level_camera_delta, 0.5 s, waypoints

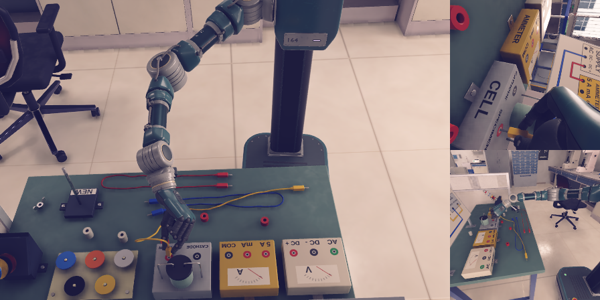R -172 955 541, -33 59 -74, 92 4 -38, 0, tips 15 36 124, 16 57 126, 6 45 63, -10 43 56, -22 42 50. Base. Camera 1039, -3 75 67, 100 4 0

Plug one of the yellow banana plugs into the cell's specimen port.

R500507500500500500499t501515495i503485494m500500501r500500500l501500500 B500500500
